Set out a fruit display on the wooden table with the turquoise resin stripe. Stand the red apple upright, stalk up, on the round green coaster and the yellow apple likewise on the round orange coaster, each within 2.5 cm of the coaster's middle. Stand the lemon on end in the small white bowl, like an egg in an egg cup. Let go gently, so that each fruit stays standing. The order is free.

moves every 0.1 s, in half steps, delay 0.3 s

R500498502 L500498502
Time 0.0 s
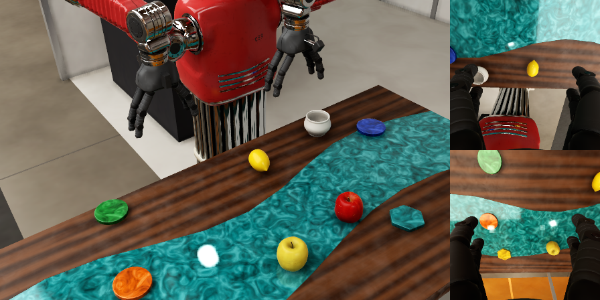C536 R457656495500600500583500555126t518426647i518574647m482574647r482426647e402592556 L539658536500600500417500445126t518574647i518426647m482426647r482574647e589612599

hold
R500498500500500498500
R502498500500500494500 L498496502
R506500500501500490500
R508500498499502488500e490506503
R512500499499502484500e490506505
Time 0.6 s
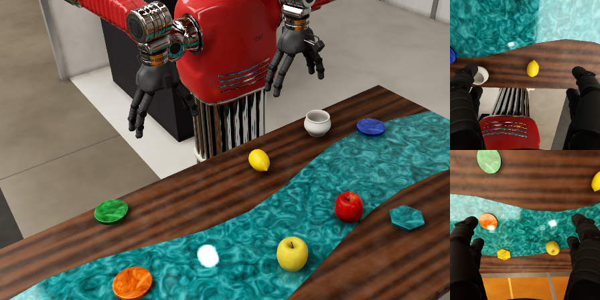C536 R458657495501600500583499555126t518426647i518574647m482574647r482426647e402592555 L539658536500600501417500445126t518574647i518426647m482426647r482574647e590612599

R514500497499502480500e484510503
R516502495499502476500e480516501
R520500493500504472500e478518503
R523498491498504470500e476522503
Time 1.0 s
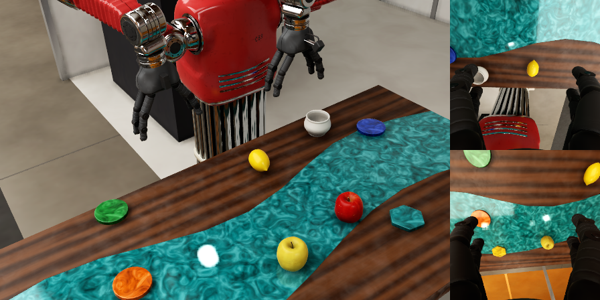C536 R460657494511599500583491554126t518426647i518574647m482574647r482426647e400594556 L539658536500600501417500445126t518574647i518426647m482426647r482574647e589612599

R527494490498506466500e472526502
R527492488498506462500e470530502
R527488484496508460500e470532502
R529484480496510458500e468536502
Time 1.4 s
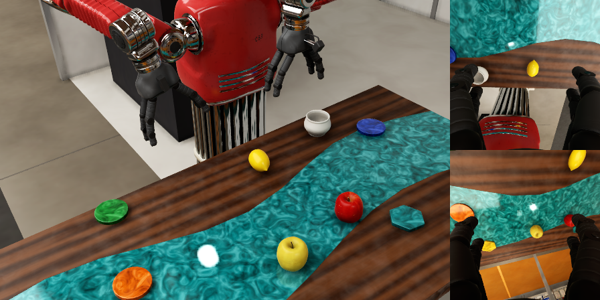C536 R466657492531595499581474552126t518426647i518574647m482574647r482426647e396598556 L539658536500600501417500445126t518574647i518426647m482426647r482574647e589612599

R531480478497512454500e468540500
R528476472497514452500e468544498
R526472467497518452500e468548498
R522468461497520450500e470550496
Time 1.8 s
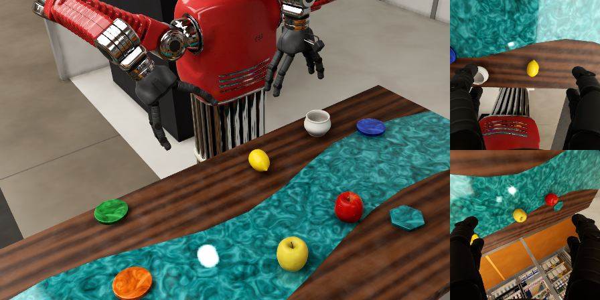C536 R473655488558581495573451548126t518426647i518574647m482574647r482426647e390604556 L539658536500600501417500445126t518574647i518426647m482426647r482574647e589612599

R516464457497522448500e470552498
R511464453499524448500e472556494
R505466448501528448500e474562493
R499470442503532450500e478564491
